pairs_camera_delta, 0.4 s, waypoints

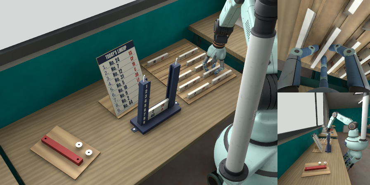R 381 -120 1607, -4 73 69, -61 -56 56, 33, tips 0 -25 146, 21 12 147, -21 12 146. Base. Camera 1036, 3 -72 -69

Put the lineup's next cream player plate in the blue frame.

grip=-17 thumb thumb_x=+0 thumb_y=+8 thumb_z=+0 index index_x=-8 index_y=-5 index_z=+0 middle middle_x=+8 middle_y=-4 middle_z=+0
